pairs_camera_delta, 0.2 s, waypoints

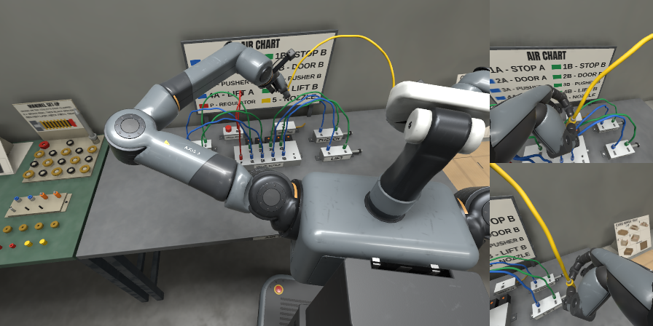R 463 -150 837, -49 31 81, 59 -56 58, 2, tips 18 33 108, 25 57 109, 6 45 63, -14 44 56. L 136 -230 848, 62 47 63, 21 67 -71, 1, tips 18 -33 107, 25 -57 108, 6 -45 63, -14 -43 56. Base. Camera 854, -3 -64 -77

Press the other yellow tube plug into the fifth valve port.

R: position x=+0 y=-1 z=+3 rotation rx=-0.1 ry=+0.0 rz=+0.0 grip=-2 thumb thumb_x=+2 thumb_y=+10 thumb_z=-5 index index_x=-1 index_y=-10 index_z=-6 middle middle_x=+0 middle_y=+0 middle_z=+0 ring ring_x=+0 ring_y=+0 ring_z=+0 | L: position x=+0 y=-1 z=+3 rotation rx=-0.1 ry=+0.0 rz=+0.0 grip=-1 thumb thumb_x=+2 thumb_y=-9 thumb_z=-4 index index_x=-1 index_y=+10 index_z=-7 middle middle_x=+0 middle_y=+0 middle_z=+0 ring ring_x=+0 ring_y=+0 ring_z=+0
